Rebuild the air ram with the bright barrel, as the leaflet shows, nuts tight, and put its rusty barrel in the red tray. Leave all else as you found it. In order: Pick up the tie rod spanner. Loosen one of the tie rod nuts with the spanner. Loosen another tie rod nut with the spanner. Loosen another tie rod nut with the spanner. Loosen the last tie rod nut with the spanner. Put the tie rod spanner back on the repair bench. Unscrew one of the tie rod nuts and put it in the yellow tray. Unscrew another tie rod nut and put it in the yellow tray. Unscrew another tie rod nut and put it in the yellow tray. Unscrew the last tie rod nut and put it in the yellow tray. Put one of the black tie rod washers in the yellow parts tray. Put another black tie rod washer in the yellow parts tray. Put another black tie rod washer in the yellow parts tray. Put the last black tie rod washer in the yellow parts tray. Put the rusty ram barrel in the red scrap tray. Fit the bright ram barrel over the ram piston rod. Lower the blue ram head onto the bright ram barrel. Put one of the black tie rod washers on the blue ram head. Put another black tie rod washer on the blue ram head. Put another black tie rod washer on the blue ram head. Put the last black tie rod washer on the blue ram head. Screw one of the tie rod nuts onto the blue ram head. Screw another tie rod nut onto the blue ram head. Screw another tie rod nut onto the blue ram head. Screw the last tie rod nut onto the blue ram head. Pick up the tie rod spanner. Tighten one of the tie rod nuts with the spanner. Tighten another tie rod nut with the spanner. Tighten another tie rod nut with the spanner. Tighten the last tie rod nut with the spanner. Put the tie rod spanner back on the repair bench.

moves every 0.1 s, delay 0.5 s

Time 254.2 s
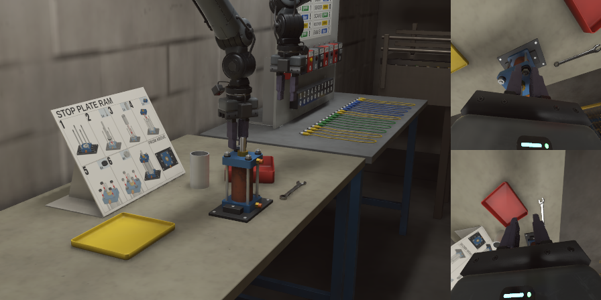C515 R546578687500600500590500456030e602480725 L509600628500600500592500538021e480481581

L500500500500558500500e501500502
L500500501500559500500e502495505
L500500500500559500500
L500500500500554500488
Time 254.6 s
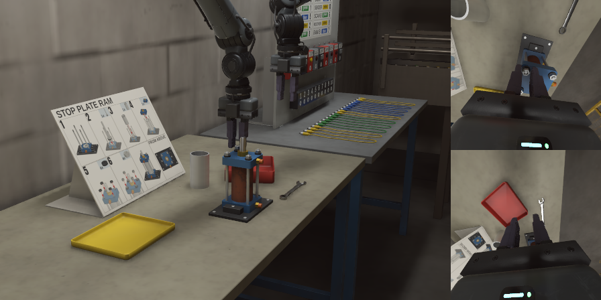C515 R546579687500600500590500456030e602480725 L509600628500600500587500451021e480481581

L500500500500533500500
L500500500500511500500
hold
L500500500500496500500
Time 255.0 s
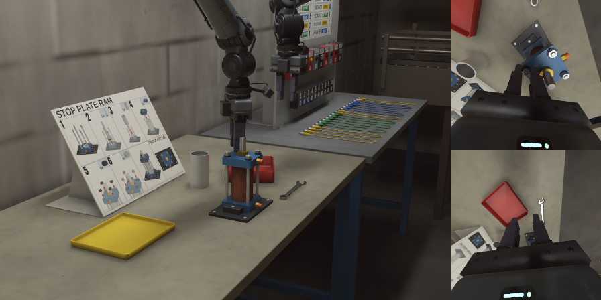C515 R546578687500600500590500456030e602480725 L509600628500600500517500401021e480480581

L500500500500476500500
L500500500500456500496
L500500500500447500500
L500500500500445500500
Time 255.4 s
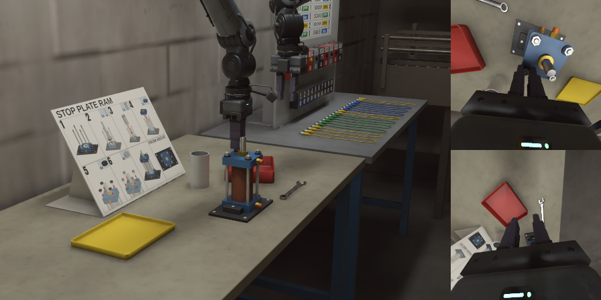C515 R546579687500600500590500456030e602480725 L509600627500600500465500406013e481475586

L500500500500445500500
L500500500501445500500
L500500500501445500500
L500500500500445499500
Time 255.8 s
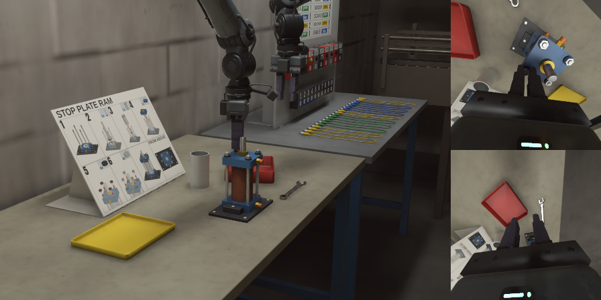C515 R546579687500600500590500456030e602480725 L509600627500600500499500400013e480479583

L500500500500445499500
L500500500500445500500
L500500501500446500500
L500500500500446500500
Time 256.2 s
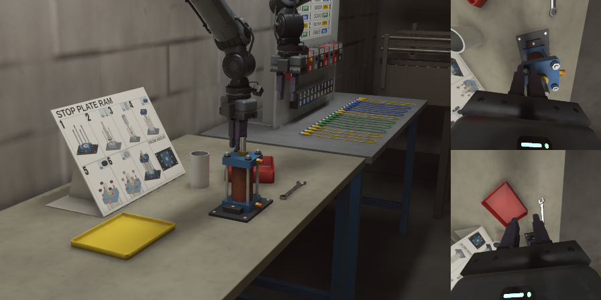C515 R546578687500600500590500456030e602480725 L509600627499600500575500433013e479488576

L500500500501445500500
L500500500500445500500
L500500500500445500500
L500500500500445500500
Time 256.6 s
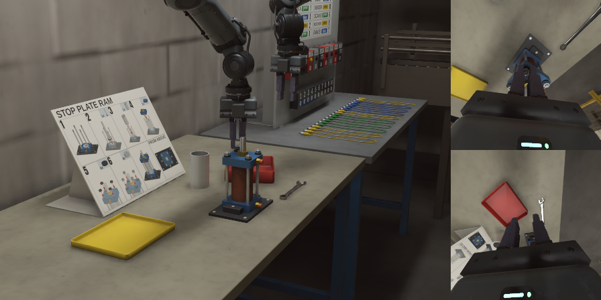C515 R546579687500600500590500456030e602480725 L509600627500600500599500512013e480496569

L500500500500445500500
L500500500500445500500e503506497
L500500500500445500500e498498502
L500500500500445500500e499499501
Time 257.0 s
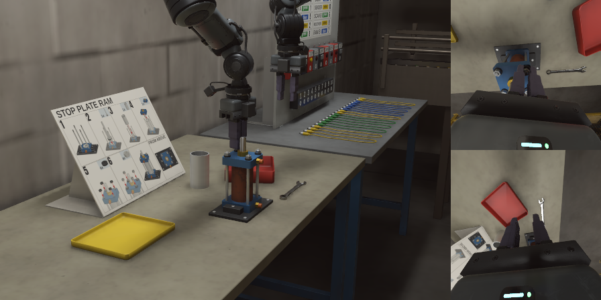C515 R546579687500600500590500456030e602480725 L509600627500600500557500582013e483504564

L500500500500445500500e500500500
L500500500500445500500e499498501
L500500500500445500500e499498501
L500500500500445500500e501501499
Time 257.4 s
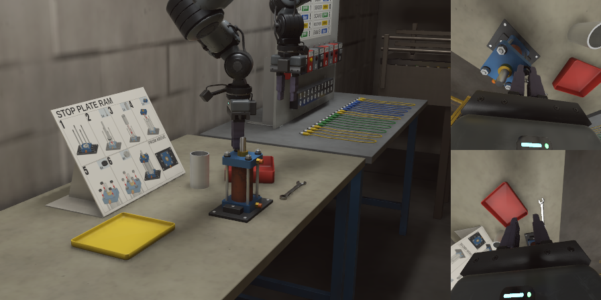C515 R546579687500600500590500456030e602480725 L509600627500600500476500597013e486509561

L500500500500445500500e501501499
L500499500500448500500e501502499
L500498500500457500500e498499500
L500497500500469500500e495494502
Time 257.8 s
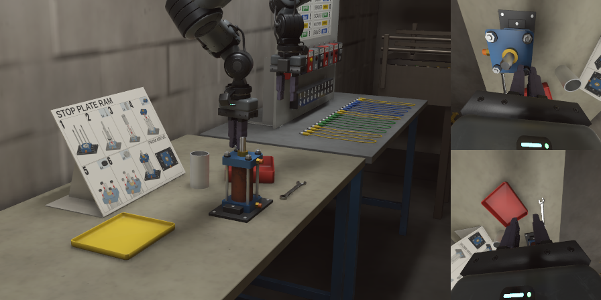C515 R546578687500600500590500456030e602480725 L509600628500600500412500547013e485509562

L500497500500484500500
L500499500500495500500
hold
L500500500
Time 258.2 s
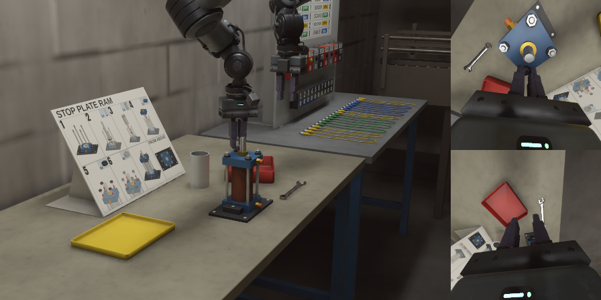C515 R546579687500600500590500456030e602480725 L509600628500600500406500466013e486509562

L500498500
L500488500e493489503
L499478500e487479506
L497473499500503500500e484475505
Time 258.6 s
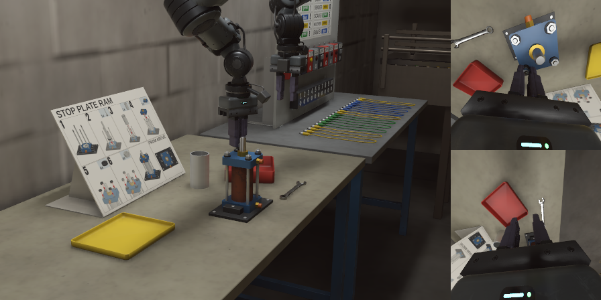C515 R546579687500600500590500456030e602480726 L509599627500600500420500441013e485508562

L495474494500507500500
L488483487499516500500
L481494481499526500500
L475506474500537499500
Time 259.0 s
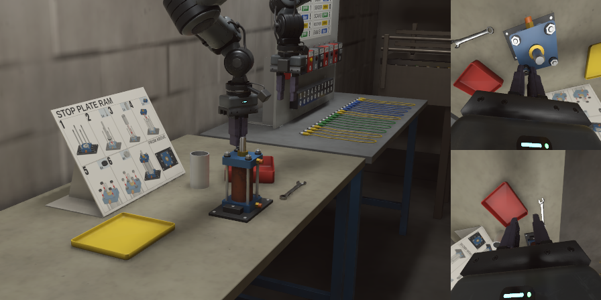C515 R546579687500600500590500456030e602480726 L510597627500600500420500441013e483506563

L470515470500544499500
L469522469500547500500e487489473
L471528471500548500500e490489478
L472530472500548500500e493492482
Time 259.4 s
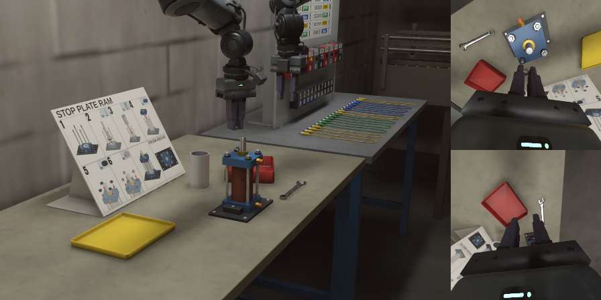C515 R546579687500600500590500456030e602480725 L507586625499600500413499451013e477497562

L472531471500548500500e494493485
L472531471500548500500e495494488
L472531472501549500500e496494492
L472531472501549500500
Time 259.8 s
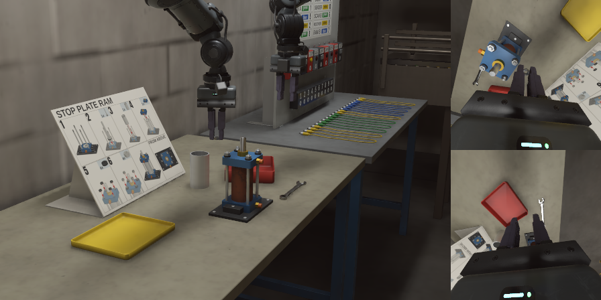C515 R546579687500600500590500456030e602480725 L494592612500600500401500513013e471493550

L472530472500548500500
L473530473500547501500e503507496
L473529474501546501500e506516487
L476527475500542500500e508520484
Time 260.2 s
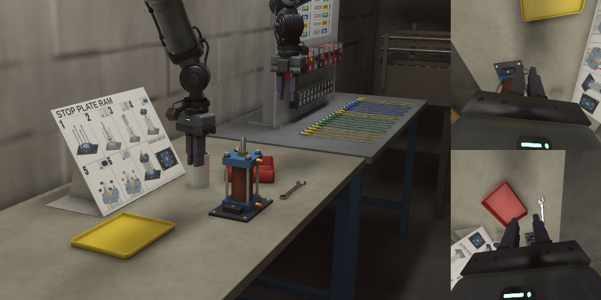C515 R546579687500600500590500456030e602480725 L482606599500600499435501576013e468490543

L480524479500536500500e509520488
L487522487500524500500e511519495
L493522492500513500500e512520501
L498519497e511517504
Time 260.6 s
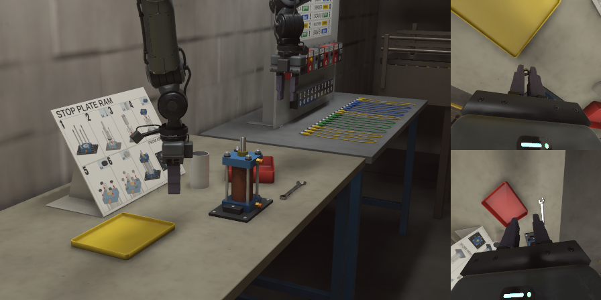C515 R546578687500600500590500456030e602480725 L469620587500600500503500600013e468490542

L500515499500501501510
L500508501500501501509
hold
L500500499
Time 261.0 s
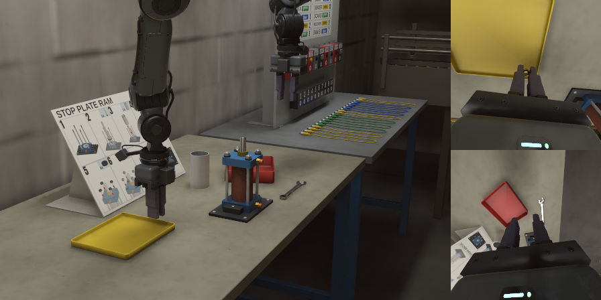C515 R546578687500600500590500456030e602480725 L461631578500600500553500585013e472499538

hold
hold
hold
hold
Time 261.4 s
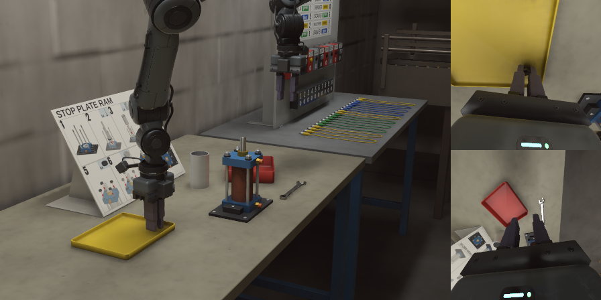C515 R546579687500600500590500456030e602480725 L460638577500600500557500582013e476505540

L500487500
L500474500
L501467502500505500500
L507467506500512499500e488480486
L514470513500525499500e490481494
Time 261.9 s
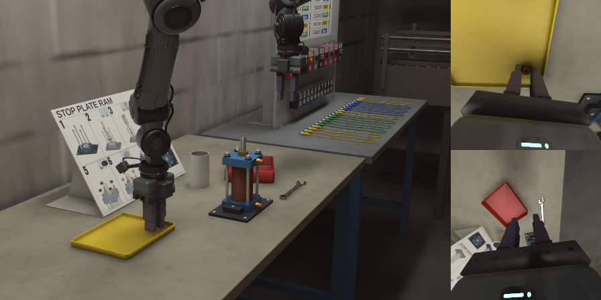C515 R546579687500600500590500456030e602480725 L460638577500600500557500582022e476505540

L520473518500537500500
L525473522500545500500e492483510
L526472522499548500500e493482513
L526473522499548500500e495486513
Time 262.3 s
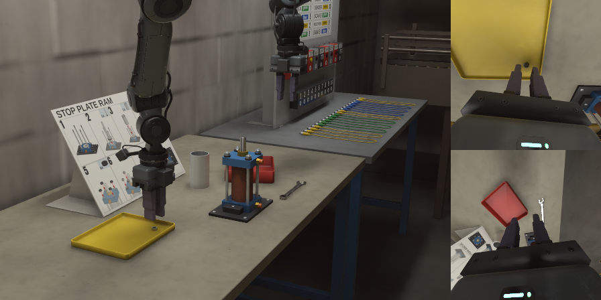C515 R546579687500600499590500456030e602480725 L461628577499600500560500580022e471498535

L526472523500548499500e496485516
L527472523500549499500e496481523
L526472522500549500500e497483521
L527473523500548500500e499486522
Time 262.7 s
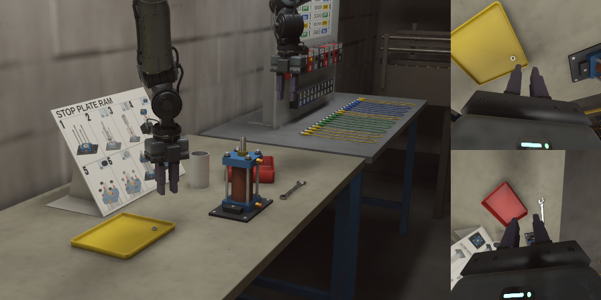C515 R546579687500600500590500456030e602480726 L469615585500600500592500540022e467489535

L527474523499548500500
L527477525499548500500
L528484525500547500500
L527492522500541500500
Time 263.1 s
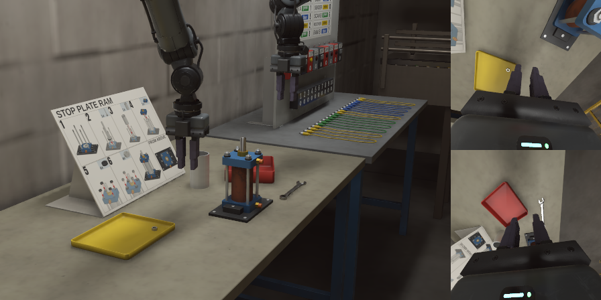C515 R546578687500600500590500456030e602480725 L480602595500600500594500466022e465482543

L523499518499533499500
L515511512499521499500
L507520507500511500500
L503521502501506500500
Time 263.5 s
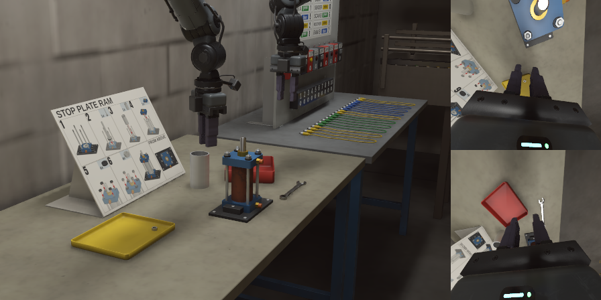C515 R546578687500600500590500456030e602480725 L492591605499600500546500411022e465474555

L501518501501506500500
L499514500500512500500
L500512500500517500500
L500507500500512500500
